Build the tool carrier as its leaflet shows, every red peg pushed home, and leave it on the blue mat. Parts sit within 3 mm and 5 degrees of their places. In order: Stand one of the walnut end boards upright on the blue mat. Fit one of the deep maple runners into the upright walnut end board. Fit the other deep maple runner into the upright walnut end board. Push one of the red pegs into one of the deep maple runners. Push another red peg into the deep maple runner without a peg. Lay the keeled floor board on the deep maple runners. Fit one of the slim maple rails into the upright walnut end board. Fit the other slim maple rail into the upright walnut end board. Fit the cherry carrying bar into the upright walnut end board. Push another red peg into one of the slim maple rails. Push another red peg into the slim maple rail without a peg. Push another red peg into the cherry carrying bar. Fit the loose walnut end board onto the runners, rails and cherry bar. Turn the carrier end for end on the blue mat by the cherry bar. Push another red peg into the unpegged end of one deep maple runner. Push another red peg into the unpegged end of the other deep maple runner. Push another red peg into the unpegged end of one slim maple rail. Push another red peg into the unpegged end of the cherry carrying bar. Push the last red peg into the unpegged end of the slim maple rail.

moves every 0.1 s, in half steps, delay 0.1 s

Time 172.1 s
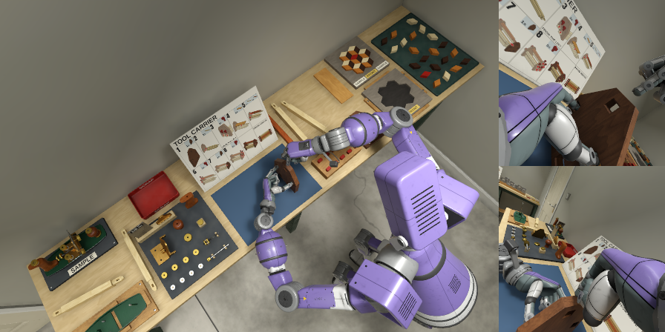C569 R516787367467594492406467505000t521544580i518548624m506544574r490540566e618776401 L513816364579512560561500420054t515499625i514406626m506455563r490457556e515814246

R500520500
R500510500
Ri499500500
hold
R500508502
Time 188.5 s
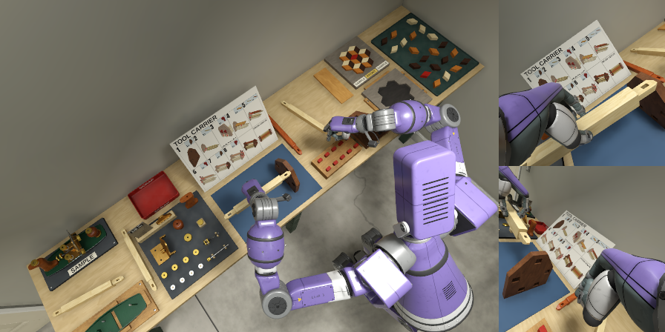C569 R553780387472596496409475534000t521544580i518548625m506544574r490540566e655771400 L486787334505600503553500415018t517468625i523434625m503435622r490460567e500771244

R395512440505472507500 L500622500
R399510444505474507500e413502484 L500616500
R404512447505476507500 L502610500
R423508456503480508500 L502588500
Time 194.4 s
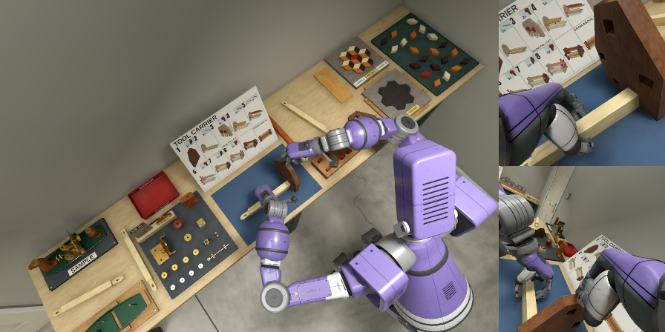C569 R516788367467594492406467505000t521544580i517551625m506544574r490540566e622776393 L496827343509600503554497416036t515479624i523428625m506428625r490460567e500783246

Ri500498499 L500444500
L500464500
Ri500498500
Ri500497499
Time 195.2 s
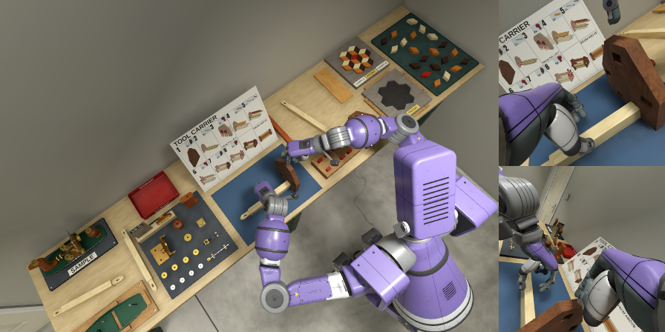C569 R516785367467594492406467505000t521544580i517547624m506544574r490540566e621775393 L496816343509600503554497416037t515479624i523427625m506427625r490460567e500780247

R535490459494508487500 L449466467500502502500e506478469
R545488447494510485500 L436454459
R550484442494510483500 L425448452500502502500
R551486444494510483500 L420444449500502502500
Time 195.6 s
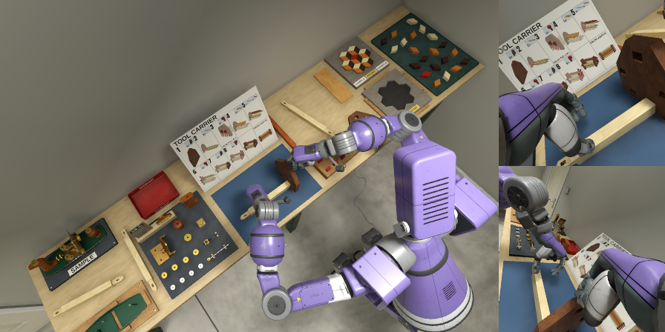C569 R522784361472596491404473509000t521544580i518546624m506544574r490540566e622770394 L488811339509600503553498415040t515481624i523425625m506426626r490460567e501776242

R540490454494508487500 L423448452500504502500
R529492466497506490500 L427450454
R516496482497502494500 L444462463
L460472473
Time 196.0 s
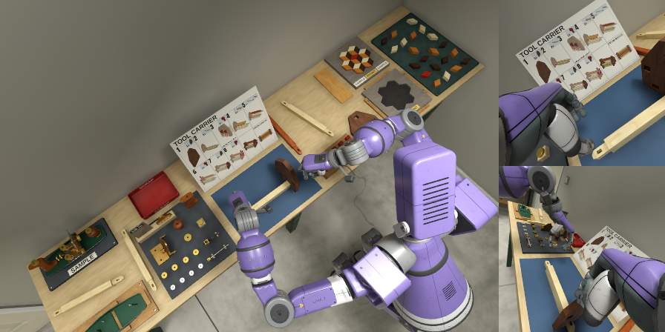C569 R532781350481598488403483517000t521544580i518546624m506544574r490540566e622766393 L472800329508600503551498414040t515481624i523425625m506426626r490460567e502774238

L480486489500500502500
L494496497
hold
hold
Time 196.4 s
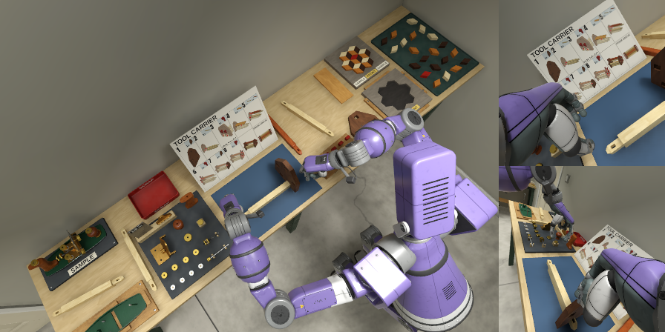C569 R533781348483598488403485517000t521544580i518546624m506544574r490540566e622765393 L465795324507600503551499414040t515481624i523425625m506426626r490460567e502773238

hold
B501502500
B501505500
R498500500 B502508500
B502511500
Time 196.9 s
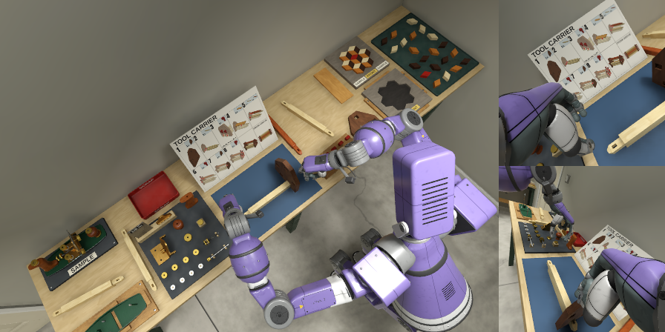C569 R532781348483598487403485517000t521544580i518546624m506544574r490540566e621765393 L465795324507600503551499414040t515481624i523425625m506426626r490460567e501773237

B502513500
B503516500
B504518500
B504520500
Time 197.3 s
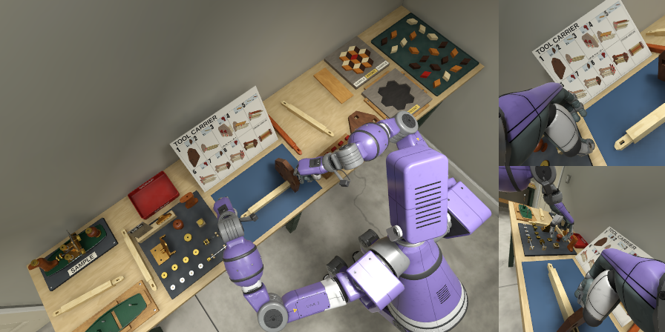C569 R527781345483598487403485517000t521544580i518546624m506544574r490540566e616765390 L459795321507600503551499414040t515481624i523425625m506426626r490460567e497773235

B504522500
B505525500
B505527500
B506529500
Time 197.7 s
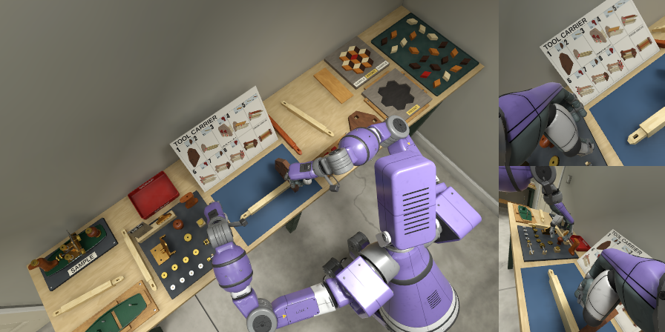C569 R519781342483598488403485517000t521544580i518546624m506544574r490540566e608765386 L452795317507600503551499414040t515481624i523425625m506426626r490460567e488773231

B506532500
B507533500
B507535500
B507536500
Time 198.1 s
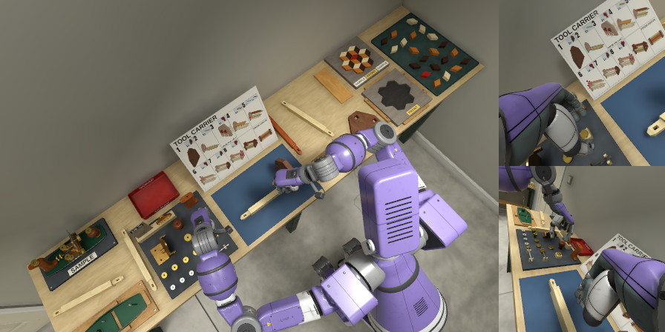C569 R506781335483598488403485517000t521544580i518546624m506544574r490540566e596765380 L438795311507600503551499414040t515481624i523425625m506426626r490460567e476773225

B507537500
B508538500
B508539500
B508541500
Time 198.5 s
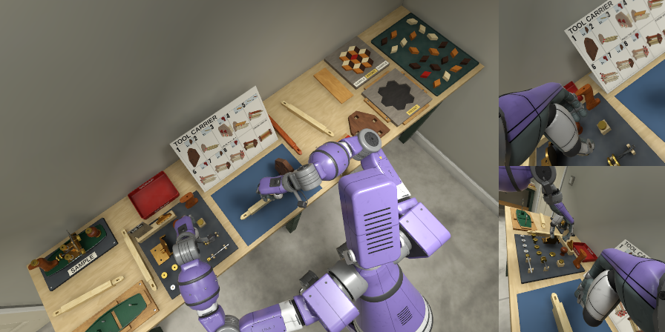C569 R491781328483598488403485517000t521544580i518546624m506544574r490540566e582765373 L424795304507600503551499414040t515481624i523425625m506426626r490460567e462773218

B508542500
B508542500
B508541500
B508542500
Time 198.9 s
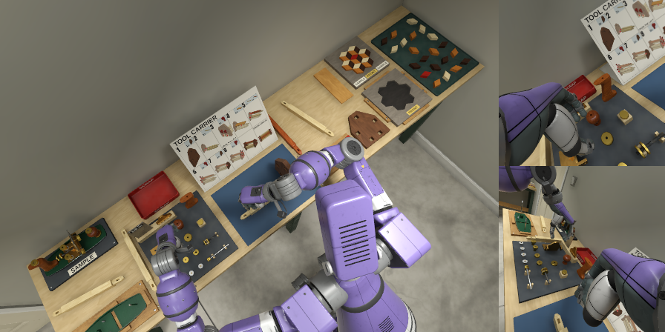C569 R477781321483598488403485517000t521544580i518546624m506544574r490540566e566765366 L410795297507600503551499414040t515481624i523425625m506426626r490460567e447773211

B509543500
B509543501
B508542501
B508540500
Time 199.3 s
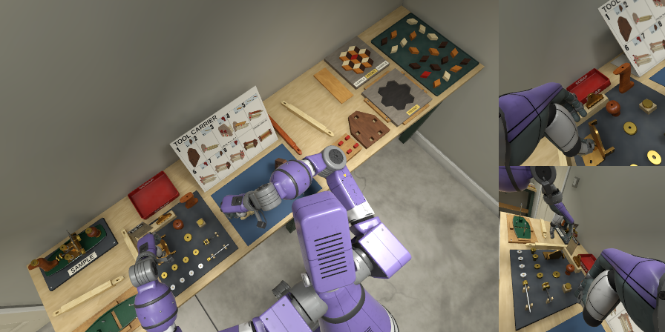C569 R459781312483598487403485517000t521544580i518546624m506544574r490540566e550765358 L392795288507600503551499414040t515481624i523425625m506426626r490460567e431773203

B508540500
B508540500
B507538500
B507537500
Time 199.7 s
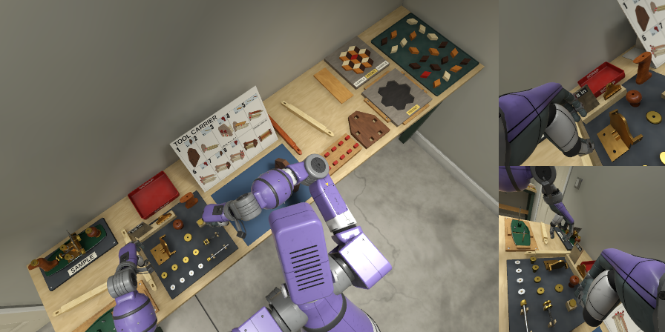C569 R444781305483598487403485517000t521544580i518546624m506544574r490540566e535765350 L376795280507600503551499414040t515481624i523425625m506426626r490460567e415773195

B507535500
B507535500
B507534500
B506532500
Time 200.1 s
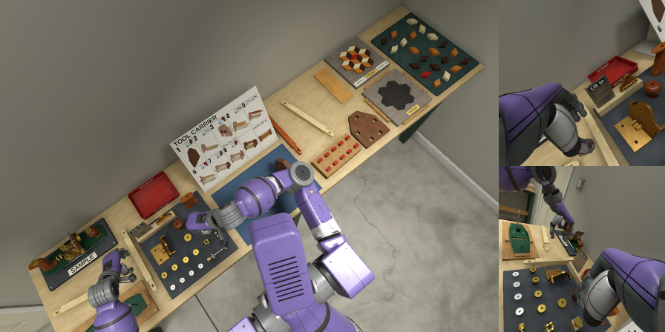C569 R431781298483598487403485517000t521544580i518546624m506544574r490540566e521765343 L363795274507600503551499414040t515481624i523425625m506426626r490460567e402773188

B506530500
B506527500
B505525500
B504523500
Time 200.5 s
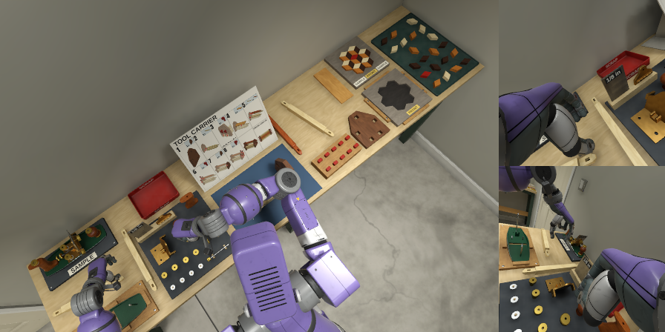C569 R420781293483598487403485517000t521544580i518546624m506544574r490540566e510765338 L352795268507600503551499414040t515481624i523425625m506426626r490460567e390773183

B504521500
B504519500
B503516500
B503513500
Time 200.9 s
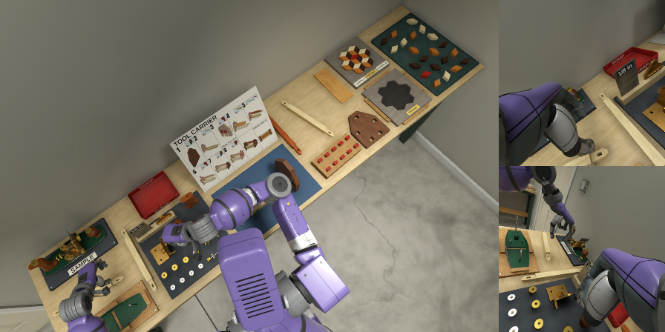C569 R412781289483598487403485517000t521544580i518546624m506544574r490540566e501765334 L344795264507600503551499414040t515481624i523425625m506426626r490460567e382773179

B502511500
B502509500
B501506500
hold
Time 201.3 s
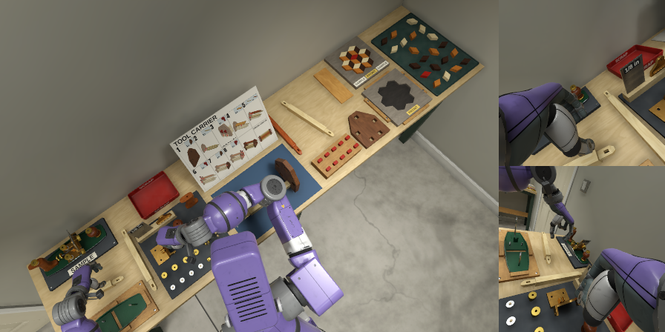C569 R408781287483598488403485517000t521544580i518546624m506544574r490540566e497765332 L340795262507600503551499414040t515481624i523425625m506426626r490460567e378773176

hold
hold
hold
hold
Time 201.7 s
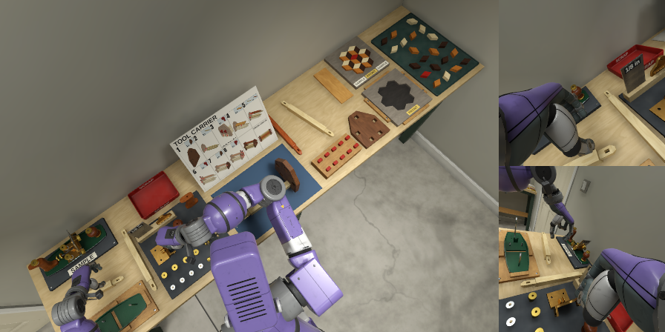C569 R408781287483598487403485517000t521544580i518546624m506544574r490540566e497765331 L340795262507600503551499414040t515481624i523425625m506426626r490460567e377773176

L480510489
L460522475
L434536461500502502500
L416544451
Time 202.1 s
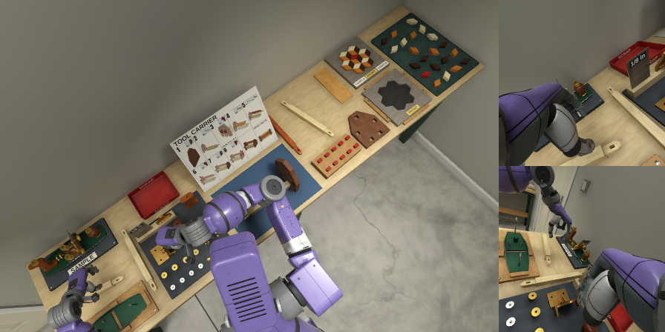C569 R408781287483598487403485517000t521544580i518546624m506544574r490540566e497765331 L337797260507600503551499414040t515481624i523425625m506426626r490460567e377774175

L405552443500504502500
L405554443
L409556444501502504500
L416558449499502504500
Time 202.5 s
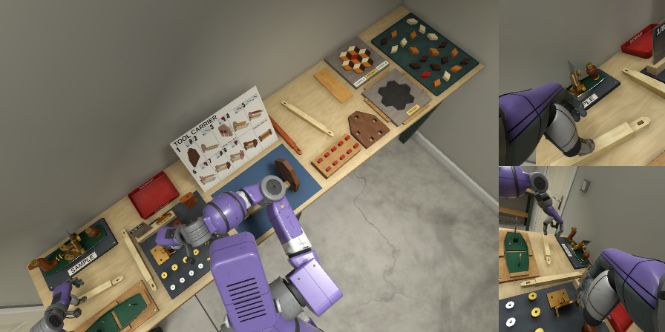C569 R408781287483598488403485517000t521544580i518546624m506544574r490540566e497765331 L316809248506600503549500413040t515481624i523425625m506426626r490460567e377776176

L445556467
L474550486
L491532495
hold
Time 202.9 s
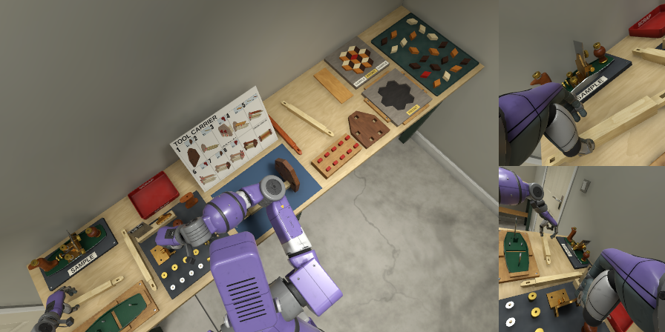C569 R408781287483598487403485517000t521544580i518546624m506544574r490540566e496765331 L306820241505600502548500412040t515481624i523425625m506426626r490460567e376779181

hold
hold
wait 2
L502500500
hold
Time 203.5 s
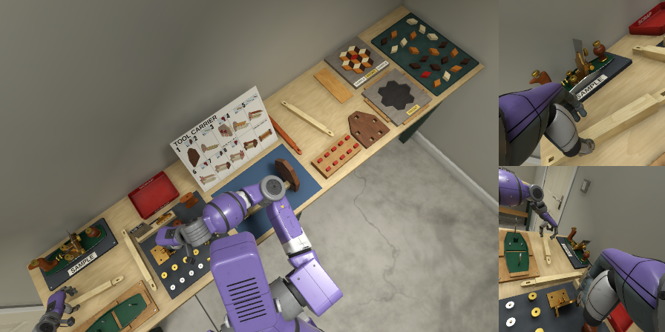C569 R408781287483598487403485517000t521544580i518546624m506544574r490540566e496765331 L306820242505600502548500412040t515481624i523425625m506426626r490460567e376780181

hold
hold
L517484508
L531474516500502500500
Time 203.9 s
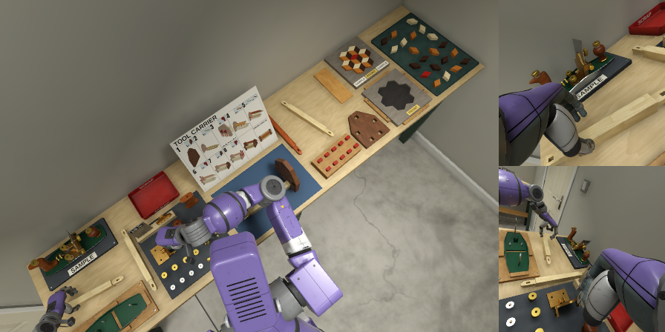C569 R408781287483598487403485517000t521544580i518546624m506544574r490540566e496765331 L306820241505600502548500412040t515481624i523425625m506426626r490460567e376780181

L531490516
L522518511e506496483
L511522505
L504510501
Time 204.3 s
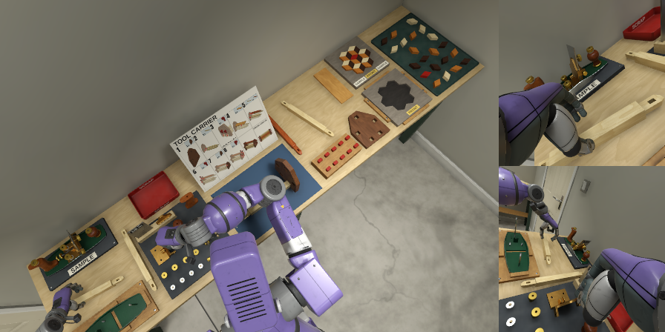C569 R408781287483598487403485517000t521544580i518546624m506544574r490540566e497765331 L311819244504600502548500412040t515481624i523425625m506426626r490460567e377779177

hold
hold
L498514500
L498528500
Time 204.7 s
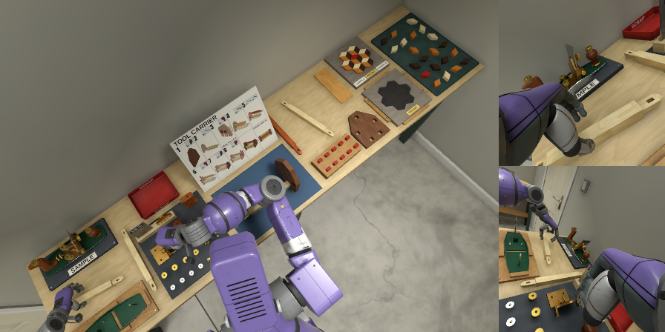C569 R408781287483598487403485517000t521544580i518546624m506544574r490540566e497765331 L312820245505600502548500412040t515481624i523425625m506426626r490460567e377778176

L500534500
L500530502
L500526500
L500522500
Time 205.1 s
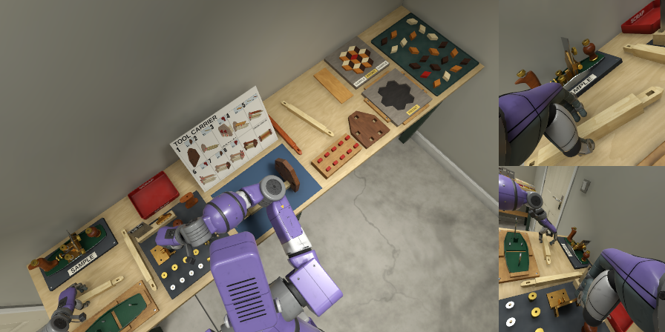C569 R408781287483598487403485517000t521544580i518546624m506544574r490540566e497765331 L312826245505600502548500412040t515481624i523425625m506426626r490460567e377780176

L500514500
hold
hold
hold
Lt501486500i498506501m497507501
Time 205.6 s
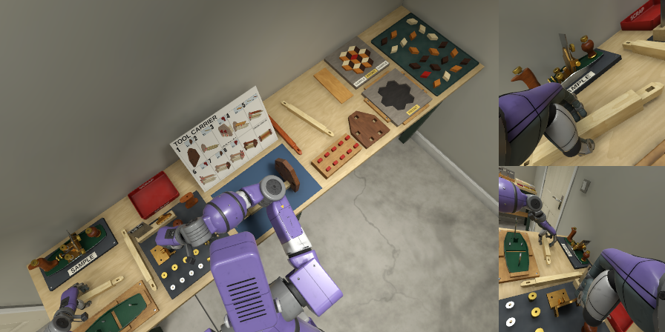C569 R408781287483598487403485517000t521544580i518546624m506544574r490540566e497765331 L312829245505600502548500412040t515481624i523425625m506426626r490460567e377781176

Lt502479498i499513497m498513496
Lt503477496i499514497m499513495
Lt504474492i499513496m500513494
Lt503472490i499513496m500512494
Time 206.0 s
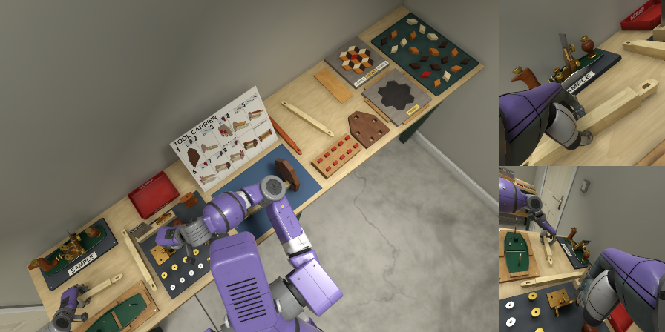C569 R408781287483598487403485517000t521544580i518546624m506544574r490540566e497765331 L312829245505600502548500412019t517469624i522434624m504434624r490460567e377781176

Lt501472489m500512494
Lt500471488m501512494
hold
hold
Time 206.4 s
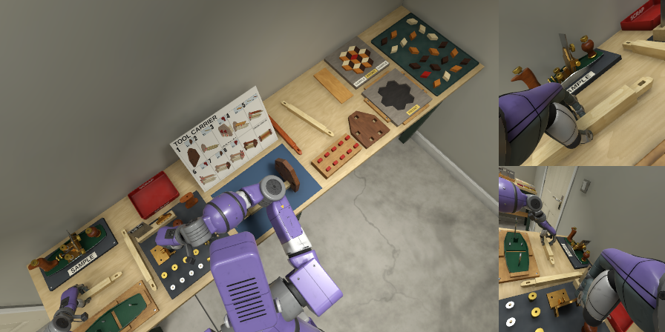C569 R408781287483598487403485517000t521544580i518546624m506544574r490540566e497765331 L312829245505600502548500412018t518467625i522433624m503435623r490460567e377781176

L502476500
L506450503
L528428514
L554420527
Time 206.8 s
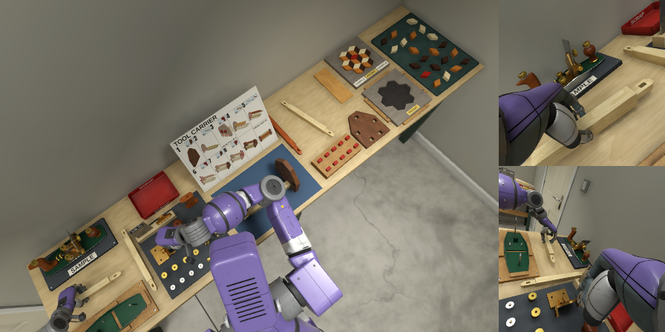C569 R408781287483598487403485517000t521544580i518546624m506544574r490540566e497765331 L313823245505600502548500412018t518467625i522434624m504435623r490460567e377780176

L576420536
L589420544
L598424551
L599430555
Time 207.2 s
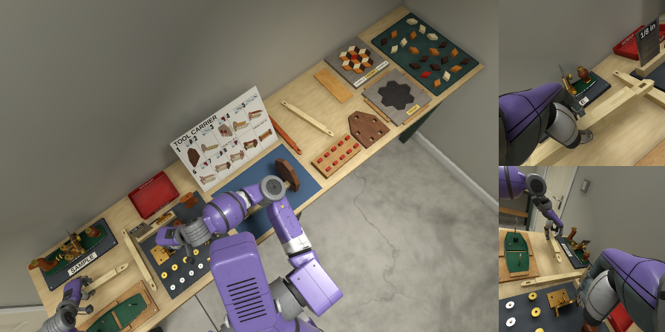C569 R408781287483598487403485517000t521544580i518546624m506544574r490540566e497765331 L326809252504600502548500412018t518467625i522434624m504435623r490460567e379776172

L597436561e492490517
L599444569e487488534
L595452575500498498500
L590458582
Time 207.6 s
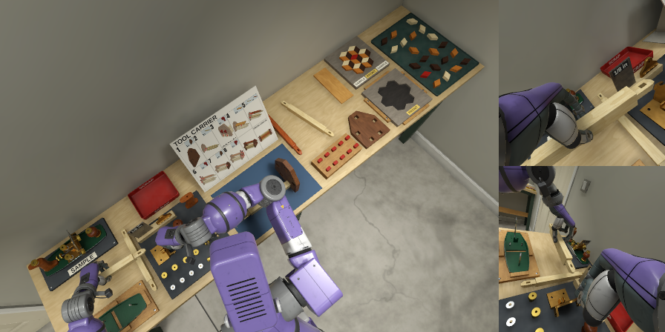C569 R408781287483598487403485517000t521544580i518546624m506544574r490540566e496765331 L347795264504600502548500412018t518467625i522434624m504435623r490460567e378774175

L578470592
L564482596
L546492580
L531496560e496492557
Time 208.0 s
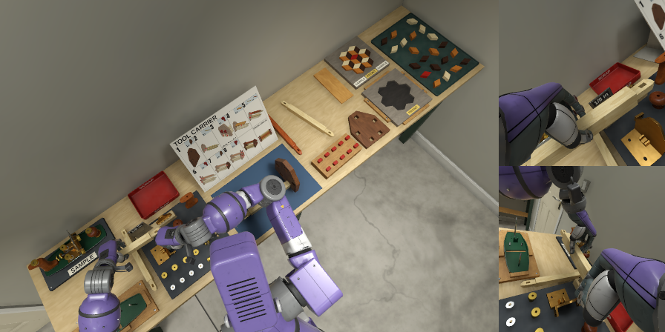C569 R408781287483598488403485517000t521544580i518546624m506544574r490540566e496765331 L365789285505600502549500413018t518467625i522434624m504435623r490460567e374773192

L514498530
L506498511
hold
hold
hold
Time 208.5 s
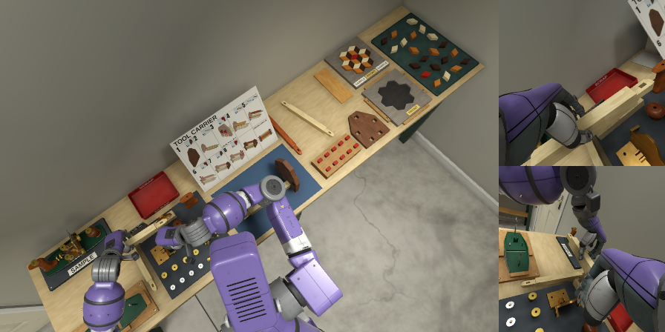C569 R408781287483598488403485517000t521544580i518546624m506544574r490540566e496765331 L367788291505600502549500413018t518467625i522434624m504435623r490460567e373772200

hold
L500500498
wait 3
B499498500
B497494500
L500498500 B493488500
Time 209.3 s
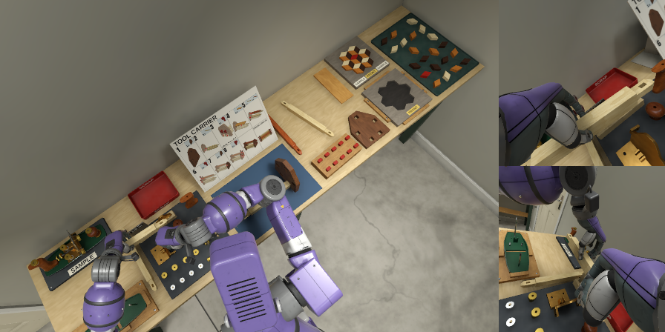C569 R408781287483598487403485517000t521544580i518546624m506544574r490540566e497765331 L367789291505600502549500413018t518467625i522434624m504435623r490460567e373772200

B489482500
B485476500
B483471500
L502498500500498500500 B481467500
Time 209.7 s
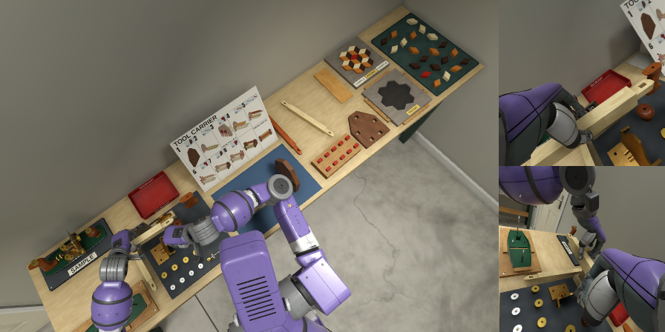C569 R416781288483598487403485517000t521544580i518546624m506544574r490540566e504765332 L375789291505600502549500413018t518467625i522434624m504435623r490460567e381772200

B480465500
B479464500
B478463500
B479465500
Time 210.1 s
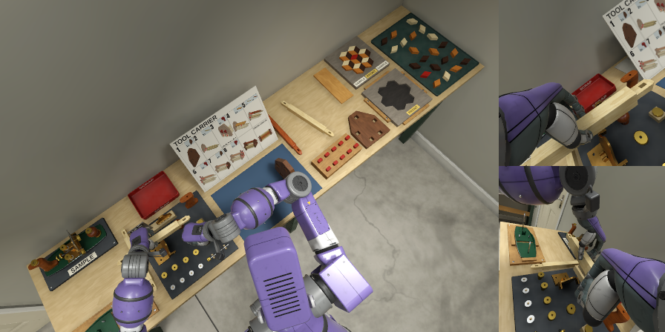C569 R430781290483598487403485517000t521544580i518546624m506544574r490540566e521765334 L389788293505600502549500413018t518467625i522434624m504435623r490460567e397772203

B480467499
B482470499
B485474500
B488479500
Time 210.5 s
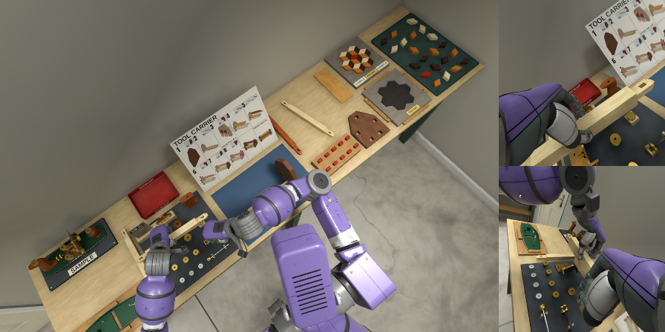C569 R447781292483598487403485517000t521544580i518546624m506544574r490540566e537765336 L406788295505600502549500413018t518467625i522434624m504435623r490460567e414772205

B491484500
B494491500
hold
hold
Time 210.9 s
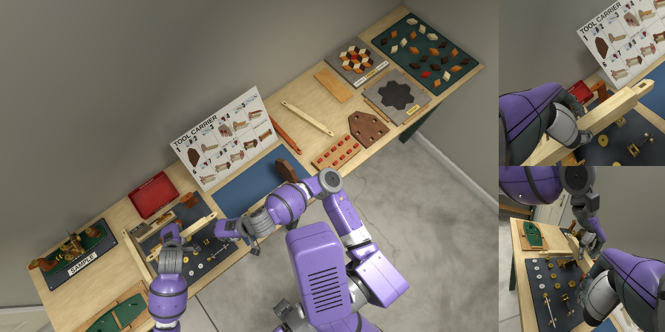C569 R457781293483598487403485517000t521544580i518546624m506544574r490540566e545765337 L416788297505600502549500413018t518467625i522434624m504435623r490460567e422772206

hold
hold
hold
hold
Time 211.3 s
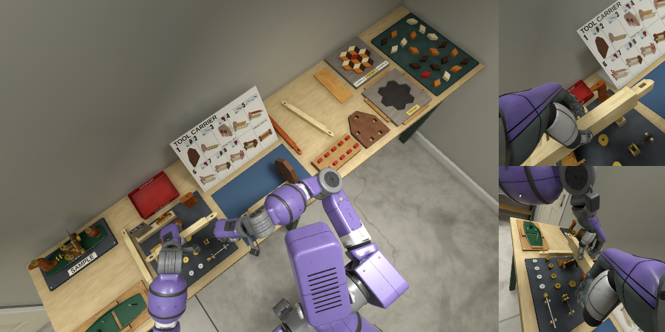C569 R456781293483598487403485517000t521544580i518546624m506544574r490540566e545765337 L416788296505600502549500413018t518467625i522434624m504435623r490460567e422772206

hold
R515500520500500502500 L516508514
R534502544501498504500 L534516529
R556504571503496504500 L559526548
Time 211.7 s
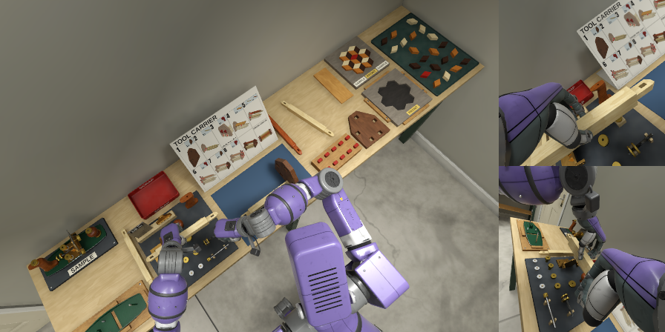C569 R457781294483598488403485517000t521544580i518546624m506544574r490540566e547766338 L417789297505600503549500413018t518467625i522434624m504435623r490460567e422772206

R569504589503496506500 L573534558
R576502598503496508500 L580540565
R581504604503496508500e621526515 L585544571500498500500e511510577
R581504602503494506500 L587540573e515508579
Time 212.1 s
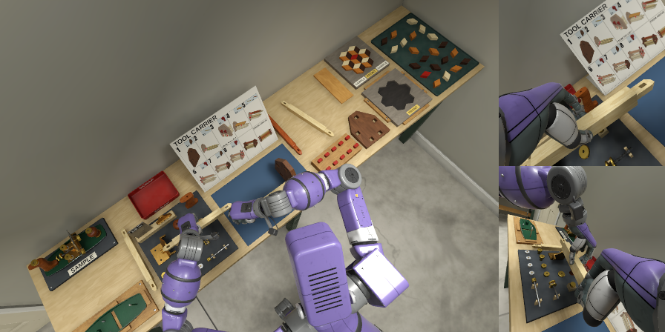C569 R470782311478597489403480514000t521544580i518546624m506544574r490540566e566772343 L430796308505600502549500413018t518467625i522434624m504435623r490460567e422775217

R579504600503494506500 L587540571
R581504604503496508500 L587542571
R582504606503496508500 L587542571
R581504604503496506500 L587542571
